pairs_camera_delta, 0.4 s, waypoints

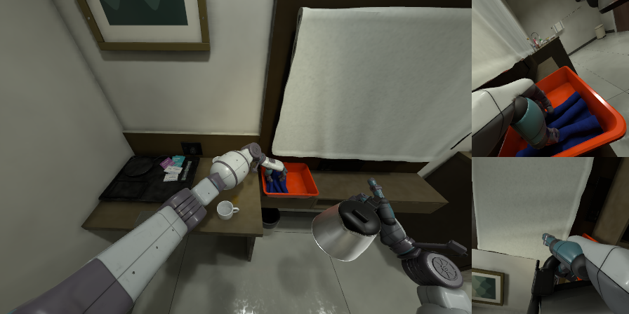R 386 135 532, -87 -48 6, 31 -46 83, 0, tips 83 118 99, 31 46 76, 7 56 74. L 235 129 923, 20 73 66, -98 18 11, 36, tips 22 -30 153, 30 -86 154, 6 -86 154. Base. Head 2 42. Camera 1470, 0 -74 -67

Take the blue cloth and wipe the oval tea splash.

R: position x=+0 y=-1 z=-2 rotation rx=-1.4 ry=-0.2 rz=+0.2 thumb thumb_x=+0 thumb_y=+0 thumb_z=+0 index index_x=+1 index_y=+3 index_z=-3 middle middle_x=+0 middle_y=+2 middle_z=-4 | L: position x=+2 y=+21 z=+18 rotation rx=+0.2 ry=-0.1 rz=+0.0 grip=-1 thumb thumb_x=+0 thumb_y=+0 thumb_z=+0 index index_x=+0 index_y=+0 index_z=-1 | base forward=+0 left=+0 turn_left=+0.0
